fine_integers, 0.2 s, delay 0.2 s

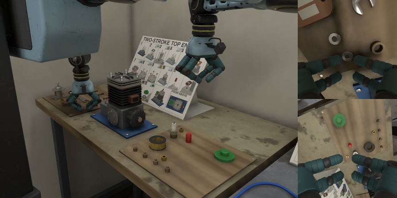R 382 -233 195, 0 1 -100, -87 50 0, 14, tips 19 -15 109, 19 15 109, -19 15 109, -19 -15 109. L 353 255 -4, 0 0 -100, 85 -53 0, 19, tips 19 18 109, 19 -18 109, -19 -18 109, -19 18 109. Base. Camera -278 -561 412, 74 57 -34, 61 -79 0
38192,-23343,19494,-15649,27161,54,1422,1858,-1523,10900,1857,1520,10913,-1857,1516,10881,-1857,-1451,10895,35276,25475,-384,-27434,-15246,42,1947,1856,1801,10901,1857,-1766,10897,-1857,-1796,10884,-1857,1786,10911,0,0,0

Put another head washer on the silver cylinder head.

38192,-23346,19491,-15649,27159,60,1436,1858,-1528,10894,1857,1511,10922,-1857,1524,10871,-1857,-1465,10904,35214,25483,-1060,-27437,-15253,36,1936,1855,1833,10896,1857,-1786,10910,-1857,-1846,10932,-1857,1810,10924,2,1,-1
